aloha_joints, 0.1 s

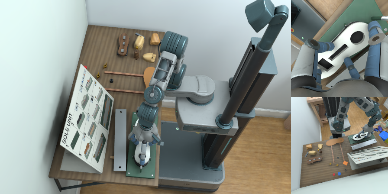R joints -4 -67 10 120 0 49 71, 331 318 66, 0 0 -100, 100 0 0, 43, tips 0 -31 157, 98 0 156, 0 31 157, -97 0 156. Torso joints 572. Base. Camera 364 986 1357, -1 -58 -81, -100 -7 7
[-0.067, -1.170, 0.177, 2.098, -0.002, 0.863, 1.238, 0.27, 0.000, -0.031, 0.157, 0.098, 0.000, 0.156, 0.000, 0.031, 0.157, -0.097, 0.000, 0.156, 0.572, 0.000, 0.000, 0.000]

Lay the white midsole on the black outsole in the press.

[-0.067, -1.171, 0.188, 2.104, -0.002, 0.845, 1.238, 0.18, 0.000, -0.017, 0.151, 0.098, 0.000, 0.156, 0.000, 0.012, 0.149, -0.097, 0.000, 0.156, 0.572, 0.000, 0.000, 0.000]
